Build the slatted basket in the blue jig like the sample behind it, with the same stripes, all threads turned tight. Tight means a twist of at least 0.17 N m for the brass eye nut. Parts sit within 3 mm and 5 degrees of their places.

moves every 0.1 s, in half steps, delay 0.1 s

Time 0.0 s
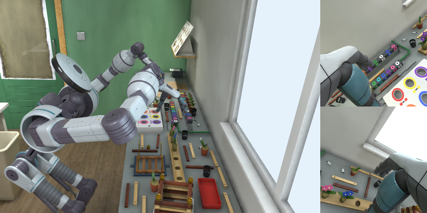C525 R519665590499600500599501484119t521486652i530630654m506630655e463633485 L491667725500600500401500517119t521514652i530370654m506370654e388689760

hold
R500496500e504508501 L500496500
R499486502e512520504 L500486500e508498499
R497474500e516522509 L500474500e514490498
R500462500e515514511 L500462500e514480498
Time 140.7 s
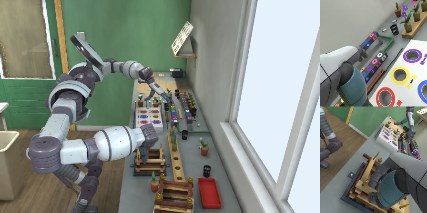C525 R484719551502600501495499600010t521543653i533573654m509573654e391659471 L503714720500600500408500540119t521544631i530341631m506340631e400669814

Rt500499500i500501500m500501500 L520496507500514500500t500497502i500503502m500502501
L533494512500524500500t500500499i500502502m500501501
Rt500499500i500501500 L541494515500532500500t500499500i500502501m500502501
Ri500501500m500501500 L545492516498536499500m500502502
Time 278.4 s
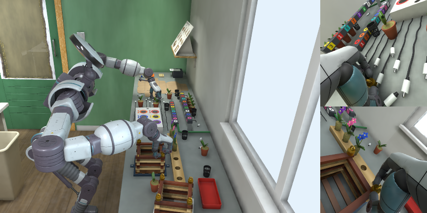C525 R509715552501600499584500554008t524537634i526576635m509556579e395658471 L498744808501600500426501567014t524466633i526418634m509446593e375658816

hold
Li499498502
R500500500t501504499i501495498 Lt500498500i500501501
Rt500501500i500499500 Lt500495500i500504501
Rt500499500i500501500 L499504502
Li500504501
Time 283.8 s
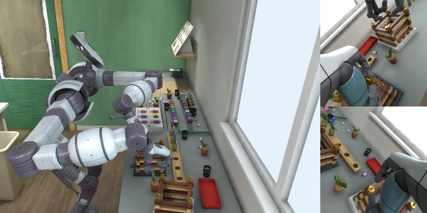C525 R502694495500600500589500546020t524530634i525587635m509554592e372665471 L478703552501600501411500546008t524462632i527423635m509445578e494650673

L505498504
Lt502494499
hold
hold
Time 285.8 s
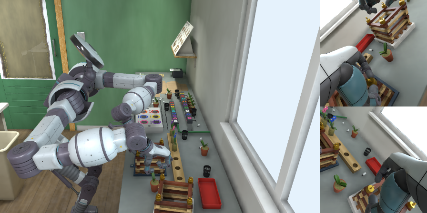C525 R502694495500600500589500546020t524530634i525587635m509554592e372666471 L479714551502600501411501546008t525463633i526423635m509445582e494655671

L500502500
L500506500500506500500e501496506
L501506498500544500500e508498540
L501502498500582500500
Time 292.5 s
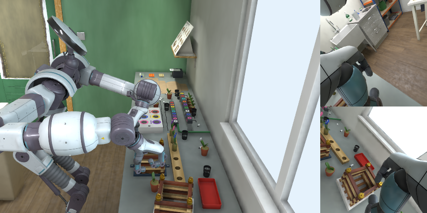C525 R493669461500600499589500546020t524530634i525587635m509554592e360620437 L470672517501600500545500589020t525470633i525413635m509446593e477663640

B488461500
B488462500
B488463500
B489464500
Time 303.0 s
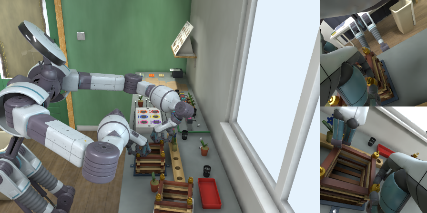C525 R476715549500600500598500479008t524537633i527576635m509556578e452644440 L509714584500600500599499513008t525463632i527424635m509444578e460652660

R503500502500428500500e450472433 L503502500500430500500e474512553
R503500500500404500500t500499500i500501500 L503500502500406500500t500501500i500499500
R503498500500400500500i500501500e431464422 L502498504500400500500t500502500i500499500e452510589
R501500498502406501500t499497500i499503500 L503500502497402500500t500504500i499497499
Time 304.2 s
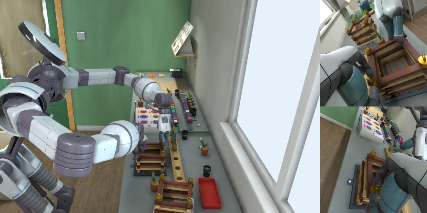C525 R477714550500600500527500596013t524534633i526582635m509554588e437624423 L510714585500600501475499597014t525466633i526418635m509446590e437651697

R499502502499438502500m500501502e515580511 L500500500500442497500e480514517
R499502502500432503500e520582520 L497502500498442499500e477558511
R499500502500422503500 L499502502498438499500e480578500
R499500504499410502500 L501500506501432498500e489562492
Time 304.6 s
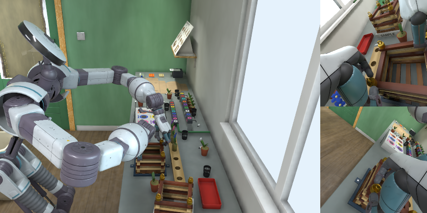C525 R477715550500600500482500598014t524534633i526582635m509555592e440636426 L510714585500600500436500577014t525466633i526418635m509446592e432654701

R499500504499404502500 L499500504501424498500
R498500503499402502500 L499498502501416498500
R497502500497410500500e558506580 L498502499503418500500
R500500500497426500500 L498500499503432500500
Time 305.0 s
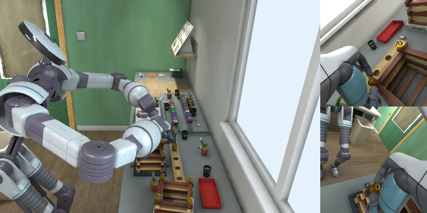C525 R476714551500600501424499564014t524534633i526582635m509555593e451642439 L509714586500600499405500532014t525466633i526418635m509446592e432665698

R500498500496450499500 L498498499504452498500
R499500502496476499500 L497500500504476498500
L498498499503494500500
L498500499
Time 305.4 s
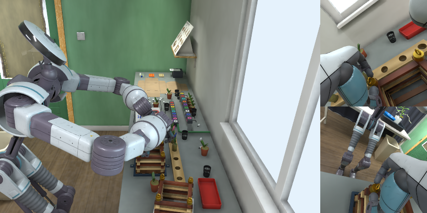C525 R476714551500600501405499531014t524534633i526582635m509555593e457642449 L509714586501600500400501496014t525466633i526418635m509446592e437669691

hold
hold
hold
L500502503
hold
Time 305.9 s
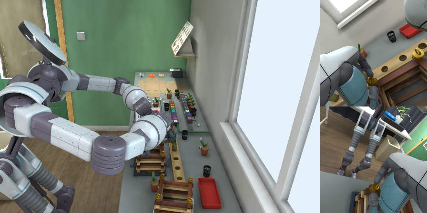C525 R476714551500600500405500531014t524534633i526582635m509555593e457641449 L509714586500600500400500496014t525466633i526418635m509446592e437669691

hold
hold
R501500498499504502500t500503500i500497500 L500500497500504500500t499497501i500503500e502492504
R500500497499510502500t500505500i500495500e496496492 L500498497500512500500t499496501i500505500
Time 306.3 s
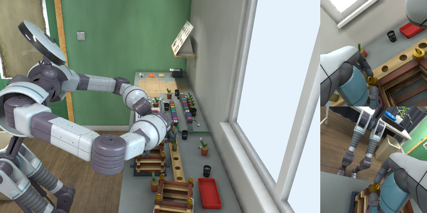C525 R476714551500600500405500531014t524534633i526582635m509555593e457641449 L509714586500600501400500496014t525466633i526418635m509446592e437669691

R498500499500520500500t500504500 L501498498500520500500i500505500
R500500500500532500500t500499500i500499500 L501498498500530500500t500501500i500500499
R500502500500558500500t501505497i501494497m500500498e468500452 L501502498500554500500t501496498i501503498m500500499
R501500498501586498500t502513494i502488494m500499496 L503500500500578500500t502490495i502510495m500500496
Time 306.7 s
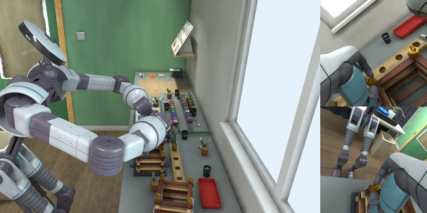C525 R476714551499600499410500544009t524537634i526579635m509555593e456641446 L509714585500600501401500510010t524464634i526422635m509446592e435666693

R502500497501600498500t503516493i503486493e437488417 L503498500497586500500t502483493i503515493
R501498496503600500500m500500496 L501498498497582500500m500500496e488460526
R501498496503592500500t502516493i503485493m500500496 L501496498497574500500t501483493i503515493m500500496
R500498497504582498500t502516493m500500496e451474449 L501496498499566502500m500500496e506474502
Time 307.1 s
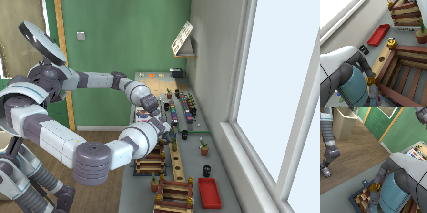C525 R477715551499600498458501591006t524539632i527577634m509554588e445639431 L510715585501600502423500563007t525462633i527424634m509445588e431660700

R500498497502572497500m500500496 L503498500499564502500i502515493m500500496
R500498497501566498500t502515494m500500496 L501498498499566502500t501485493i501514493m500500496
R498498499500564500500t502514494i502486493m500500496 L501498498499568502500t501487494i501512494m500500496
R497498498500562500500i502486494m500500496e480502483 L501498498500574503500t501488495i502512495m500500496e534498463
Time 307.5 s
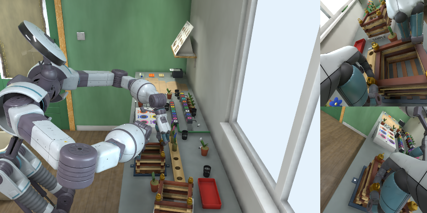C525 R477715550499600500512501599006t524539632i527577635m509554583e437634422 L510715585501600501462500592007t525462633i527424635m509445583e433658699

R497500498500560497500t502513495i502487494m500501497 L501498498500580503500t500489495i502511495m500499497
R500500497500562497500t502512495i502488494 L501498496502582501500i502510495e548502441
R500500497500566497500t501511495m500501499 L500498497502586501500t500490495
R498498499498572499500t502510496i501489495 L500498497502588501500t500491496i501509496e555498424
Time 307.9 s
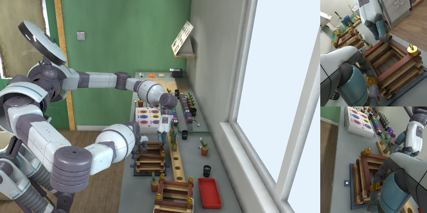C525 R477715550499600500554501584006t524539633i527577635m509555579e433636420 L510715585501600500517500598007t525462633i527424635m509445579e441659690

R498498499500580500500 L500498497502590501500
R498500499498586499500e540532540 L500498497503592502500e555488414
R498500499498596499500 L497498498504596501500
R497498500498598499500t501510496i502490495e573532580 L498498499504594501500e546480417
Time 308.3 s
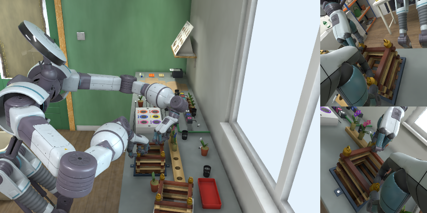C525 R476715549498600501591501541007t524539633i526577635m509556578e437643424 L509714584501600499574500567008t525462633i526424635m509444579e452659674

R499498502497582498500 L500498497504578501500e537470433
R499498502496560499500 L500498497504556501500t500491496e527458453
R499498502496532499500 L498498499503528500500
L498498499503510500500
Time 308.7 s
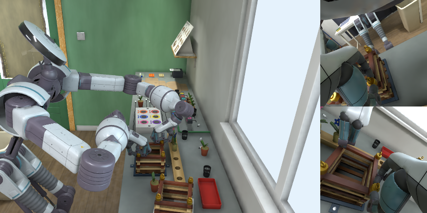C525 R476715549499600501598501482007t524539633i527577635m509556578e449649438 L509714584500600499599500517008t525462633i526424635m509444579e460653661

hold
hold
R502498501500496500500t501507497i501493497 L500498500500494500500t500494497i501506497
R502498501500484500500t500502499i500498499 L500498500500484500500t500498499i500502499e496496512
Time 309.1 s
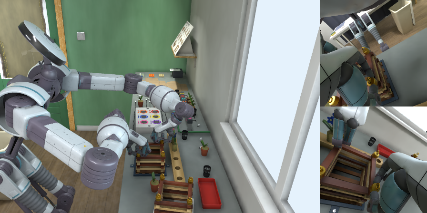C525 R476715549500600500598500478007t524539633i527577635m509556578e450649440 L509714584500600500599500513008t525462633i526424635m509444579e460652660

R502498501499448502500t500499500i500501500 L501498498501450498500t500501500i500499500
R504498501499414502500e438468422 L503498500501414498500e470506568
R503500500502402501500i500501500 L503498502500400500500t500501500i500499500
R503500500502404501500t500499500i500501500e436464431 L502498504497400500500t500501500
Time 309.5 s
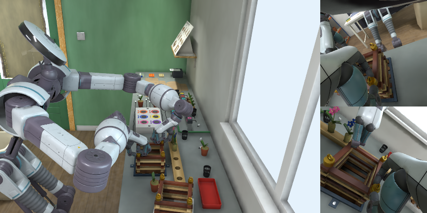C525 R476715549499600499599501513010t524537633i527578635m509556578e444646431 L509714584501600501589499546010t525464633i526422635m509444579e457652668

R503500500503410500500t500497500i500503500 L502500504497402500500t500504500i499497499
R502498501503418502500i500503500 L502500504497404500500e445496586
R502500501503426502500 L502502504497408498500t501502500i500498500
R503498502504432501500t500500499m500499506e493466492 L502500504497412498500t500499500i500499501m500501506
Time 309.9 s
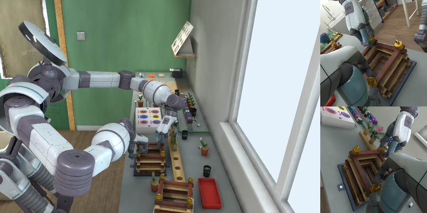C525 R476715550499600498570502571013t524534633i527581635m509556578e434639420 L510714584500600502536498593015t525467633i526420634m509444579e446653685

R502500501503436502500t500501500i499501500m500498509e506456505 L499500504496418499500i500499501m500502509
R503498500502438501500m500499511 L499498502497428498500m500502509
R503500500502442501500 L499502502498436499500t499499500m500500507
R502502501500440503500m500501505e517530515 L499500502498438499500m500499505
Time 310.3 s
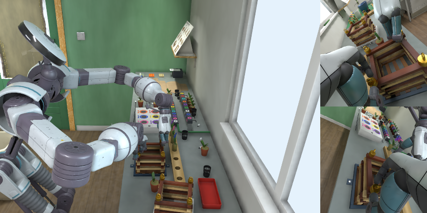C525 R477714550500600500529500596013t524534633i526582635m509554587e435631421 L510714585500600501477499597014t525467633i526418635m509447587e437649697

R499502502499434502500e520568520 L499500502498440499500e477512521
R499502502499426502500e526576529 L499500502500440497500m500500502e476552512
R499502502500416503500 L499502502501434498500e479578502
R499500504500408503500 L500500503501428498500
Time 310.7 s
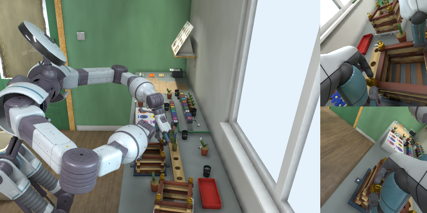C525 R477715550500600500481500598013t524534633i526582635m509555592e439642425 L510714585500600501437499578014t524466634i526418635m509446592e433652701

R498502506499404502500 L499502504501420498500
R498502503497402500500m500500501e566508583 L500500503501414498500
R497500500496410502500 L499500502501420498500
R497500500496428502500 L497500500501432498500
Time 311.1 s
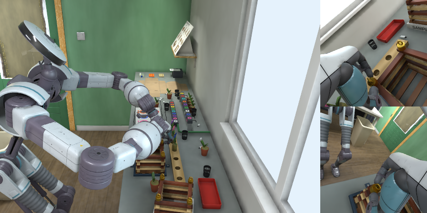C525 R476715551500600501422499563013t524534633i526582635m509555592e450647439 L509714586499600500405499530013t524466634i526418635m509446593e433662698

R499500502497452500500e530496544 L498500499504454498500
R500500500497478500500 L498500499504478498500
L500500500503494500500
R498500499
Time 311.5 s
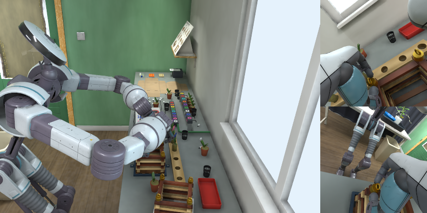C525 R476714551499600501405499530013t524534633i526582635m509555593e457646448 L509714586501600500400501496013t524466634i526418635m509446593e437666691

hold
hold
R500500500500504500500t500501500i500498500 L500500500500506500500t500498500i500502500
R500500500500510500500t500504500i500495500 L498500499500512500500t500495500i500505500
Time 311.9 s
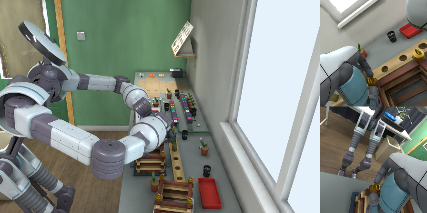C525 R476714551499600500405499531013t524535633i526582635m509555593e457646449 L509714586500600500400500496013t524466634i526418635m509446593e438666691

R500500500500520500500 L498500499500520500500
R502500501500532500500t500499500i500498500 L500500500500532500500t500499499i500501499
R501500498500558500500t501503498i501497498m500500499e468496452 L503500500502556501500t501495497i501505497m500500498e478478533
R501500498500584500500t502510495i502491495m500499496 L503500500500578500500t501488494i502511494m500501496
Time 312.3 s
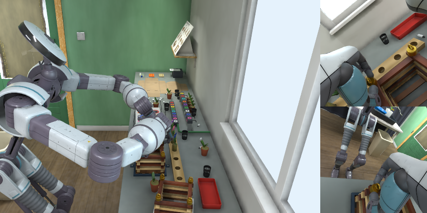C525 R476715551499600500413499549010t523536633i526578635m509555593e455647445 L509714585500600501401500516009t524463633i526422635m509446593e436665694

R502498497501598498500t503517493i503486493e437490420 L503498500497584500500t502484493i503514493
R501498496501600498500t502515494m500500496 L503498500497582500500t501485493m500500496e488462523
R501498496501592498500t502516494i502485493m500500496 L503496500497574500500t501483493i503515493m500500496
R500498497504584498500i502484492m500500496 L501496498499568502500m500500496e507476500
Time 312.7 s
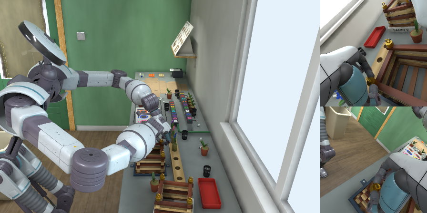C525 R477715551499600498465501594006t524539632i527577634m509554588e444644431 L510715585501600502428500569006t525462632i527423634m509447588e431659700

R500498497504576498500t502516493m500500496 L501498498499566502500m500500496
R500498497501570498500i503485493m500500496e468478466 L501498498499568502500t501485493i502515493m500500496
R500498497501568498500t502515493m500500496e472496474 L502498497500570503500t501486494i502514494m500500496
R498498499501566498500t502514494i503486493m500500496 L502498497500576503500t501487494i502513494m500499497e538498458
